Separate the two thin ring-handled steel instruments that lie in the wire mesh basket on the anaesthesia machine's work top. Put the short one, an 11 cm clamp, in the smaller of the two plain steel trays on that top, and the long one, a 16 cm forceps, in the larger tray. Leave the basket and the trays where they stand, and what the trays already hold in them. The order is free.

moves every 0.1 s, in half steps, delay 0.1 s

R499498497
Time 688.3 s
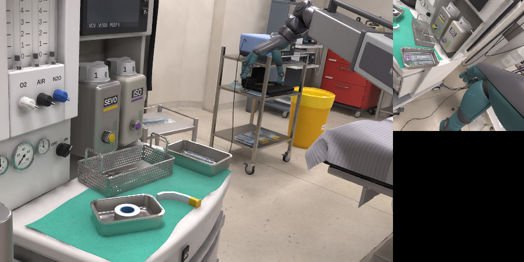C517 R559559577500600500400500498093t515490622i521603619m504605623r487605619l472601598e592511557

Rm500499500
Ri498500500m500485501r500493502l500498501
R496500499i496500500m500461494r500464501l501481507
Ri495500500m501442477r501441485l504457503
Rm502447465r503437465l509439482
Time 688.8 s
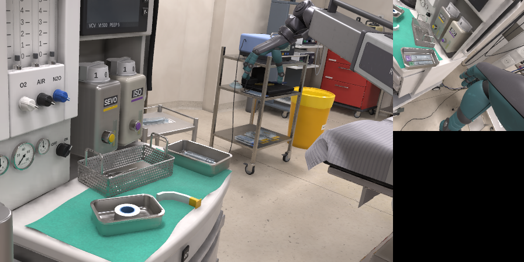C517 R559559577500600499400500498087t515490622i519603619m504580622r487585623l472592603e592511557

Rm502468470r505459461l509450468
Ri499500500r503482470l507472469
Rm501497493r501497490
Rm500499497r500499493l502498494
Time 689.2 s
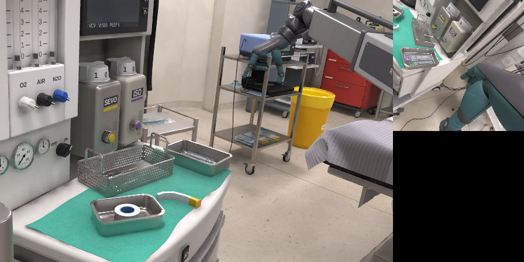C517 R559559577500600500400500498065t515490622i516603619m506537589r491532582l481534575e591512557

R491500490500504500500t500504500i500497501l501499497
R480504479500508500500t500507500i500494502
R463510464500514500500t500510500i499491503
R448516447500520500500t500511500i499490503
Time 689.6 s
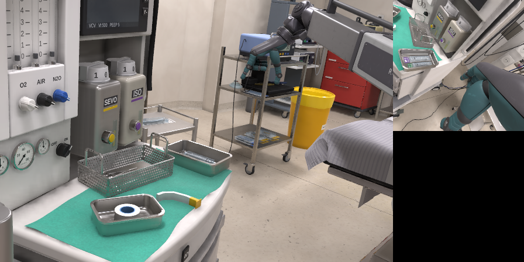C517 R556559574500600499400500502058t515495622i516599620m506537587r491532578l482532570e590512555

R437520435500526500500t500506500i500496501
R430522427500530500500t501517500i501484502m500499497r500499497l501500498
R424522425502532501500t500501500i500498500m501500500r500500499l501500501
R422522425502532501500t500501499i500498500m500500501
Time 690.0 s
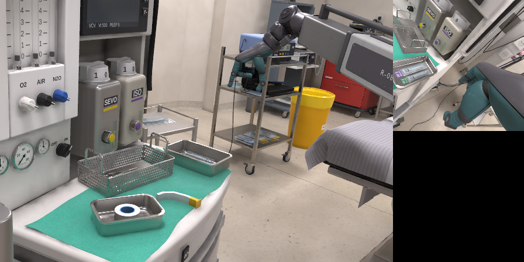C517 R543564560500600499403500522039t515508622i516587623m506536586r491531577l482532569e580516537

R423522423500532500500t500507499i500491499m500499499r500500499l501500500
R425524423500530500500t499498499i500502499m500500501r500500501l500500501
R425524423500530500500r500499500
R424524425500532500500
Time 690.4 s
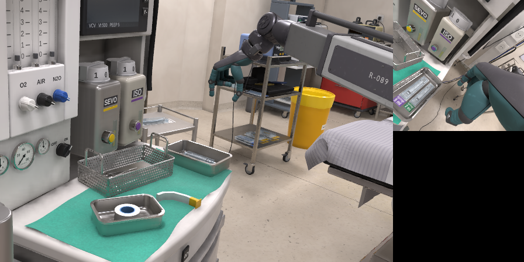C517 R526569544501600500411501545035t515510622i516584622m506536586r491531578l482532570e566521516

R424524425499532502500
R424524425499530502500r500500499
R424522425500530500500
R422524425500532500500
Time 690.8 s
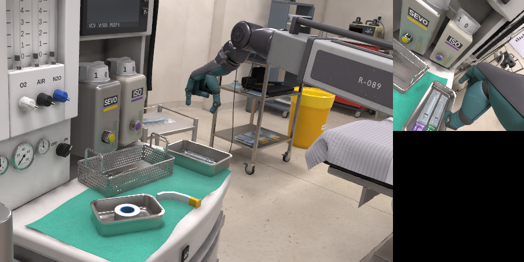C517 R510575528500600500424501565043t515505621i515590621m507536587r491531578l482532570e551525496

R423524423500532500500
R423524423500532500500
R424524425499532502500
R424524425499532502500
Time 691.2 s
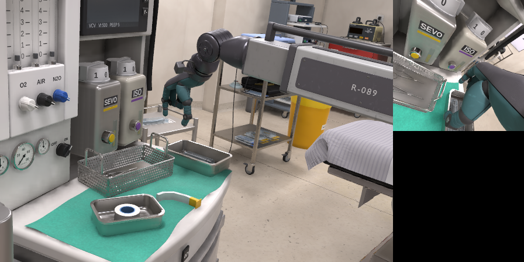C517 R494580511501600500441500581043t515505621i515590621m507536587r491531578l482532570e535530478

R427522429500530500500
R431522435500528500500
R444520446497522501500
R458514458497518501500
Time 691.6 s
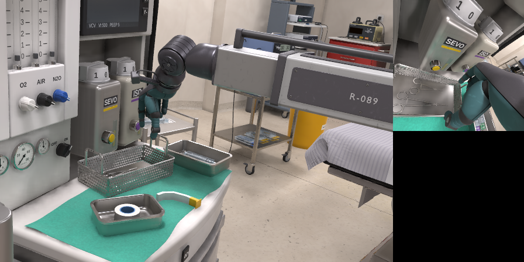C517 R479585496500600500461500592043t515505621i515590621m507536587r491531578l482532570e517534463

R475508475500512500500
R488502491
hold
R500500500
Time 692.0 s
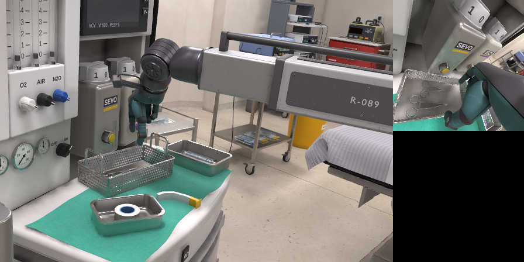C517 R474586492500600500467500594043t515505621i515590621m507536587r491531578l482532570e509535457

hold
R499510504497502501500
R496526509495506502500
R493550517492510503500
R491574524490516505500
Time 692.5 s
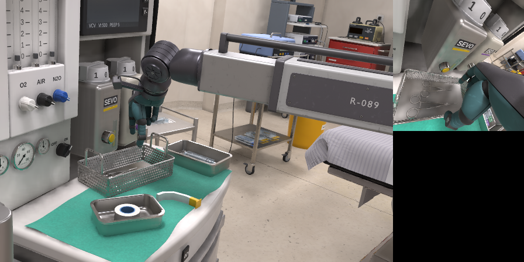C517 R474588493499600498469501595043t515505621i515590621m507536587r491531578l482532570e509537458

R489584528489518506500
R490582526491518507500
R492570520493514506500
R493550512
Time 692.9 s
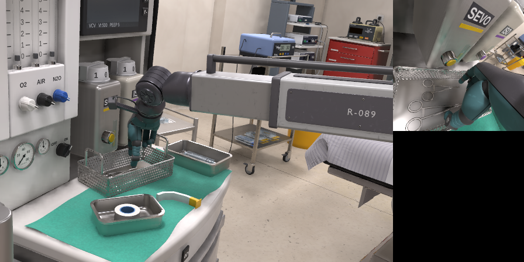C517 R472607498494599491482508598043t515505621i515590621m507536587r491531578l482532570e505553466

R493528506499502502500
hold
hold
hold
